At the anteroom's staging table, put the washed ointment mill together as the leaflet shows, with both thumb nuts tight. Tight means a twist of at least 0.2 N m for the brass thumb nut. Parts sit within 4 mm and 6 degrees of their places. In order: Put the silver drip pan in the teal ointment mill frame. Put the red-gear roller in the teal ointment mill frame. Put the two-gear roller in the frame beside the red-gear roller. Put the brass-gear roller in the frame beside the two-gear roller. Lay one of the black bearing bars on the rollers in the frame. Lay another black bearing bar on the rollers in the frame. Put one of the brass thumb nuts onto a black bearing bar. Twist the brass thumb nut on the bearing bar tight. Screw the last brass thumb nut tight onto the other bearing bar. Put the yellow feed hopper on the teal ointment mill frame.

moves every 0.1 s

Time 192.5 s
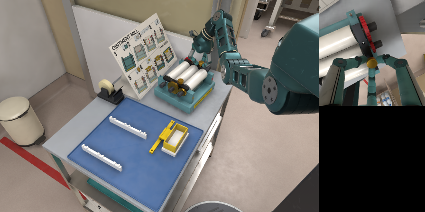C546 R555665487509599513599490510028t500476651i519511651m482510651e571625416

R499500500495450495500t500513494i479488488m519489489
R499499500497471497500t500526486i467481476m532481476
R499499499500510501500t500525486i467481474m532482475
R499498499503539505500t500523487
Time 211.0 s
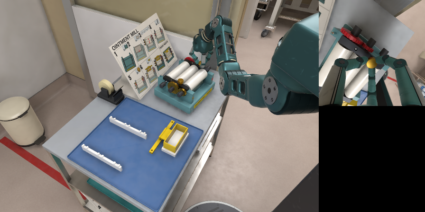C546 R555665487508599511581500441020t500480650i516509650m486508649e570634409

R499499500505549506500
R500499500505531504500
R500499501503512501500
R500499501
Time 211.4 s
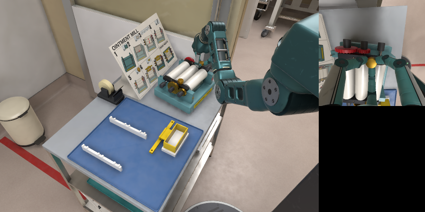C546 R555665486508599512545507411019t500480650i516509650m487508648e567638405

hold
Rt500519490i476486484m522487486
R500499501501500500500t500507497i491495496m508495496
R500499501500495500500t500499500i500500501m500500501
R500500501499477497500t500499500i501500500m499500500
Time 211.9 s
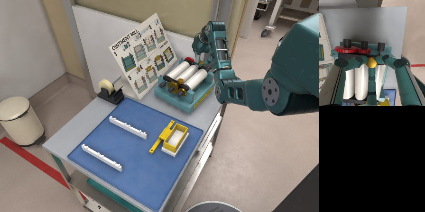C546 R555665486508599512548507413022t500479651i517510651m485508649e567638405

R500500500497458494500
R501501501496449494500
R501501501495446494500
R500500500495446494500i498499499m502499499
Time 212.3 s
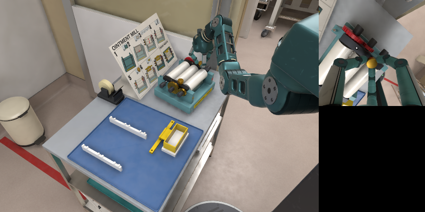C546 R555665487509599513594496465025t500478651i518510651m484509650e571631412

R500499500496446494500i497498499m501499500
R500500500496449494500t500513495i483490491m515491492
R499500500496453494500t500523488i470483480m527484481
R498499500497469496500t500526485i468481475m530483477
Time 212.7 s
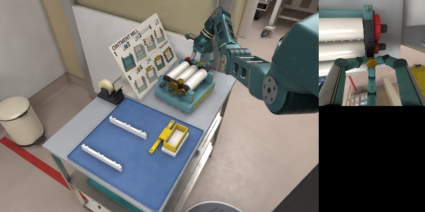C546 R556665487508599513590487541021t500480650i517510650m486508649e571614421

R498499500499491499500
R498499500501516502500
R498499500503538505500t500524486m528484478
R498499500505550506500
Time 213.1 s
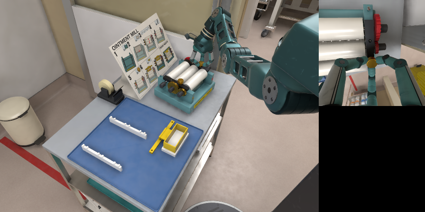C546 R556665487508599512596489524020t500480650i516509650m487508649e571618419

R498499500505553506500
R499499500505553507500
R499499500505554507500
R499499501506554507500
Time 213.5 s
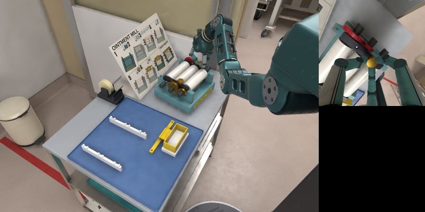C546 R555665486508599511586499448019t500480650i517510650m488507648e570633410

R499500502506554507500m526485480
R500500502504540505500
R501500503503519501500i468481475m524487483
Rt500526485i467480474
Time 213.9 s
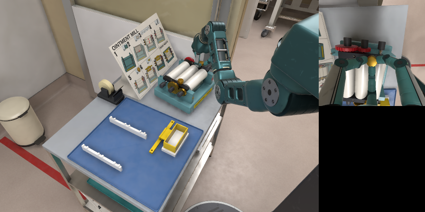C546 R554665486507599512546508411018t500480650i517510650m490506647e567639405

R503500503
R502500503t500524486i468480476m522488484
Rt500512495i483490491m511494494
Rt500499500i499500500m501500500
Ri501500500m499500500
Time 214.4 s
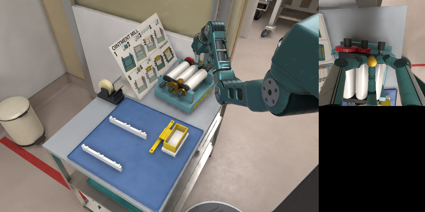C546 R555665486508599513545508411021t500478651i518511651m488507648e566639405

Rt500499500i501501500
Rt500499499i501501499m500500499
R502501502500500500500t500498500i502501500m500500499
hold
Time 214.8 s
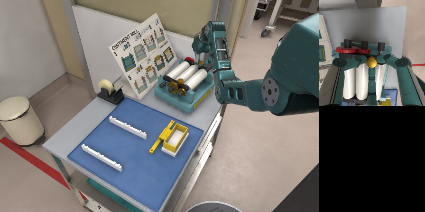C546 R555665487507599513545508411026t500477650i520511651m485509649e567638405

R501501501m502499499
R500493500t500501500
R500479499t500502500m503498499
R493477488502496501500t500494501i506503501m493504501
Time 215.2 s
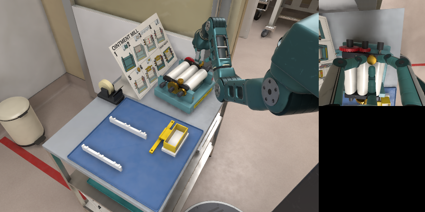C546 R555659486507599514545509411025t500477650i521512651m487508648e566637406

R482487470505490503500t500486502i512507501m483510503
R477495457507486504500t500480502i517510501m477513504
R476495453507485505500t500479501i518510501m477513503
R477495452506484505500
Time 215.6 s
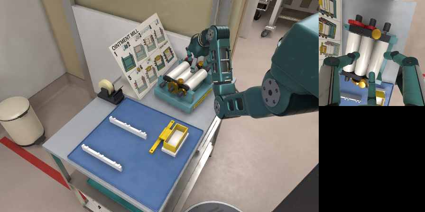C546 R544655468497597525561522424072t500455652i538522653m463522652e566647395

R478495452505484505500
R481495452504484504500t500497500i503502500m496502500
R482495451503483504500
R484497450502482504500
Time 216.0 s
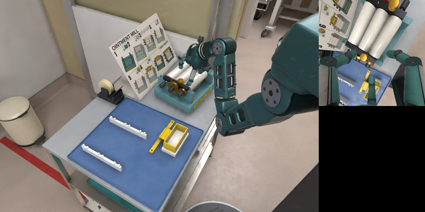C546 R536653447484594530576531443083t500450652i543525653m457525652e567656382

R486499451501482504500
R488503451499482503500
R490507453498482502500
R492512454497482502500
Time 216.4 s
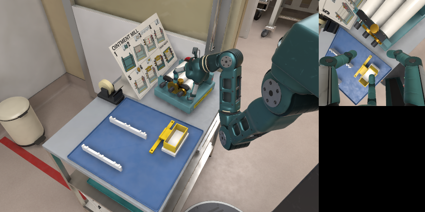C546 R531654426473593524587534465084t500450652i543525653m457525652e569661371

R495517455496482502500
R497524458495482501500
R498530461494482500500
R499532466494484499500
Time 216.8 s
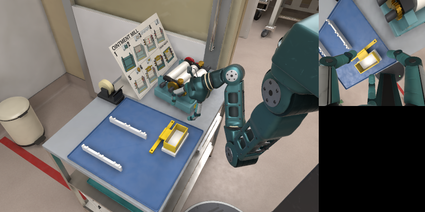C546 R529666408468594510594533487084t500450652i543525653m457525652e572665357

R500532472494487499500
R500527480495490500500
R500519486497493500500
R501511492498496500500
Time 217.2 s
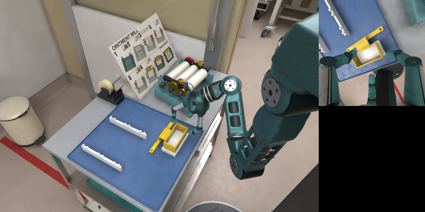C546 R529676399468595500595532498084t500450652i543525653m457525652e574666347

R500505497
R500501500
R500500500
hold
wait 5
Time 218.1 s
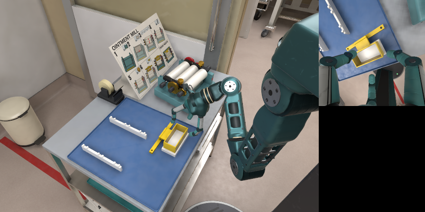C546 R529677399468595500595532499084t500450652i543525653m457525652e575666346

R497508501
R494517501
R493520501500499500500
R493519501
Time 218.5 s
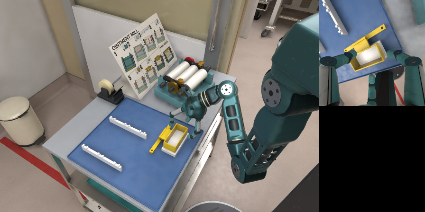C546 R527683399468595499595532499084t500450652i543525653m457525652e575666344

R493518500500500500500
R494517500
R495515500
R496512500
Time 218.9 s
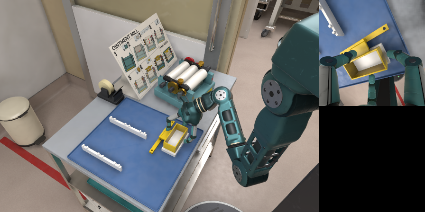C546 R524690399468595499595532499084t500450652i543525653m457525652e576666341

R498507500500500500500
hold
hold
Rt500503500i498499500m502499500
Rt500508500i493496500m507496500
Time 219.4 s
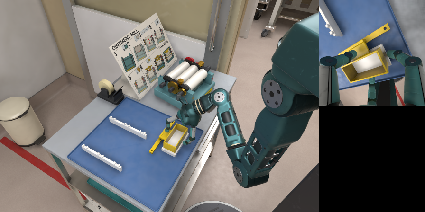C546 R524692399468595499595532499082t500451652i542524653m457525652e576666341

Rt500512500i490494500m510494500
Rt500508500i494496500m507496500
Rt500509499i489494498m511494498
Rt500519494i476486491m525486491
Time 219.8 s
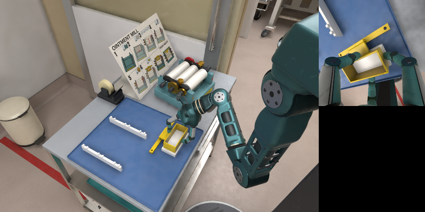C546 R524692399468595499595532499064t500460653i534520652m465520652e576666340

Rt500531488i463479481m538478481
Rt500531487i464479480m539478479
R500498500t500528488i472484485m536479481
R500486500t500524491i477487489m532481485
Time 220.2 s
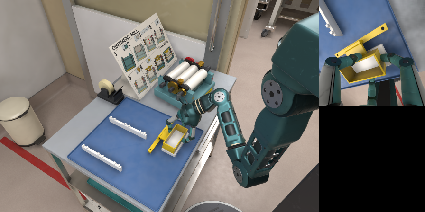C546 R524691399468595499595532499055t500463651i527516650m466520652e576666341

R500474500t500522493i480488491m530482487
R500474500t500521493i481489492m528482488
R500480500t500520493i482490492m527482488
R500488500i483490493m526483489
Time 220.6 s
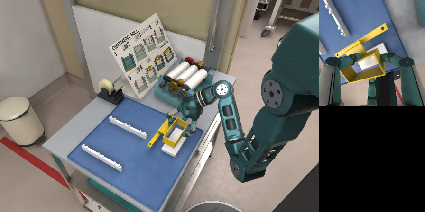C546 R524681399468595499595532499056t500463651i527516651m466520652e575666345

R500495500t500519494i483491493m526482489
Ri484491494m526482489
Rm526482489
Ri484492494m525482489
Ri484492494m525482489
R499497501t500518494i484492494m524482489
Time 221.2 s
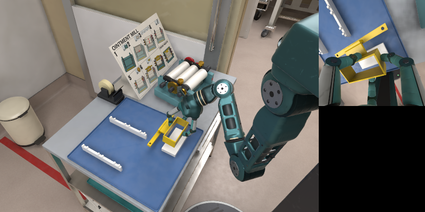C546 R524680399468595499595532499056t500463651i528516651m466520652e574666346

R496487508503500500500i485492494m524481489
R494474516506501499500i485492494m524481489
R491462522508502499500i485492494m524481489
R489456525509503499500i485492494m524480489
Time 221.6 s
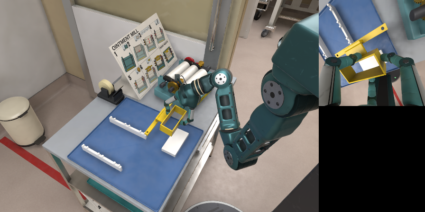C546 R521668407470595509595530500056t500463651i528516651m466520652e571665355

R488457529510503498500i485492494m524480489
R487462534511503498500i485493494m524480489
R487469541512504497500i485493495m524480489
R488476546512504497500t499519494i485493495m524480489
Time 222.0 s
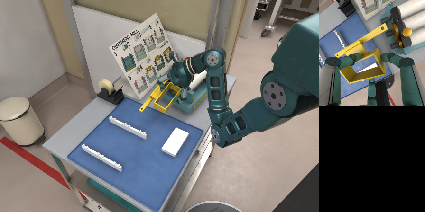C546 R515652424475593526597526500056t500463651i528516651m466520652e562659374

R491484549511504496500t499519494i486493495m524479489
R495491552510504496500t499519494i486493495m524479489
R499495554507503496500t499519494i486493495m523480489
R504498555504503496500t499519494i487494495m523479489
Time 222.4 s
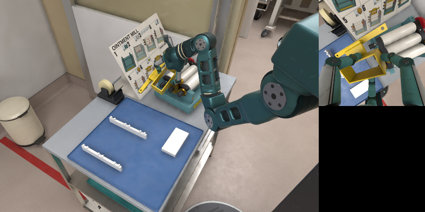C546 R514648448483591538598519497056t500463651i528516651m466520652e557652386

R511500555500503497500t499519494i487494495m523479489
R516501553496503498500t499519494i487494496m523479489
R521502550492502500500t499519494i487494496m523479489
R526504546488502502500t499519494i488495496m523479489
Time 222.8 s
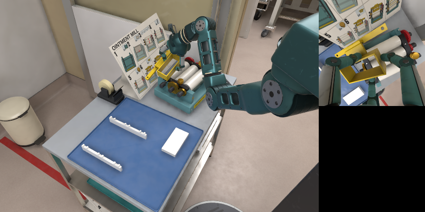C546 R521649470487594530598516492056t500463651i528516651m466520652e558641400

R528508538486501504500t499519494i488495496m523479489
R528512531485500505500t499519494i488495496m522479489
R526515523485500506500t499519494i488495496m522479489
R523515517486500506500t499519494i488495496m522479489
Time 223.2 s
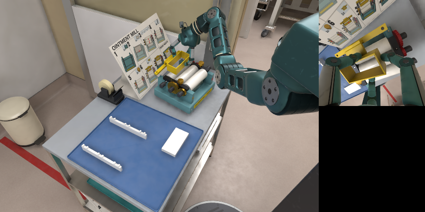C546 R532655482480598507597521487056t500463651i528516651m466520652e566628413

R518513510489500506500t499519494i489495497m522478489
R512509505493500505500t499519494i489496497m522478489
R507505502496500503500t499519494i489496497m522478489
R503501501t499518494i489496497m521478490
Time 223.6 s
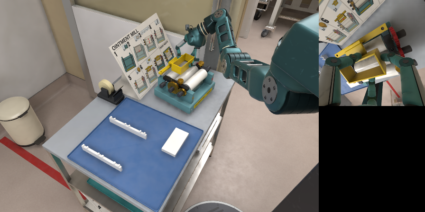C546 R537659484474597497596525485056t500463651i528516651m466520652e571620418

Rt499518494i490496497m521478490
Rt499519494i490496497m521478489
Rt499519494i490496497m522478489
Rt499519494i490496497m522477489
Rt499519494i490497497m521478489
R500501500500500499500t499518494i490497497m521478489
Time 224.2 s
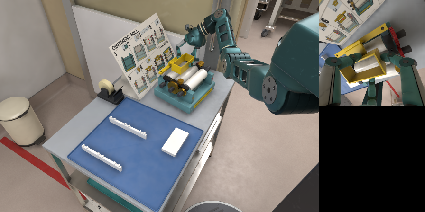C546 R537659484475597497596525485057t500463651i528516651m466520652e572620418

R499502499501501498500t499518494i490497497m521478489
R499503499t499519494i490497497m521477489
R500505500500500500500t499520493i490497497m522477488
R500506500t499519493i490497497m522477488
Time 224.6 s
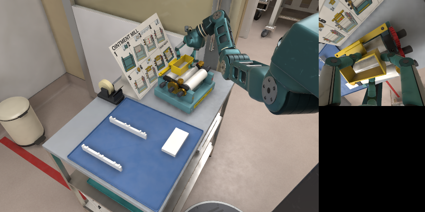C546 R536661484476597498596523485056t500463651i528516651m466520652e571621418

R500506500t499518494i490497497m520477489
R500506500t499519494i490497497m520477489
R500506500t499520493i490497497m522476488
Rt499521493i490497497m523475488
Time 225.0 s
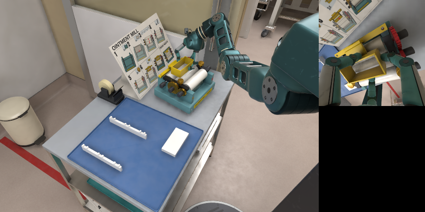C546 R536663484476597498596523485056t500463651i528516651m466520651e571621418

Rt499520493i490497497m522476488
Rt499519494i490497497m521476489
Rt499518494i490497497m520476489
Rt499519493i490497497m521476488
Rt499520493i490498497m522476488
R500500499t499516495i492498498m520485492
Rt500505499i497499500m506493499
Rt500499500i501500500m499500500
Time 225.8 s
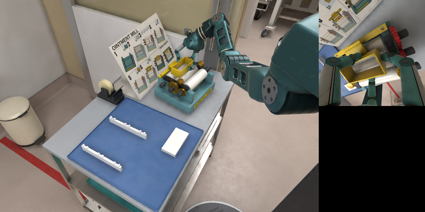C546 R536663484476597498596523485058t500462652i529517652m465520652e571622417

Rt500499500i501501500
R500500500t500499500i502501500m499501500
Rt500498500i502501500m499501500
Rt500494500i507504500m496503500
Rt500488500i512507500m490506500
Rt500491500m492505500
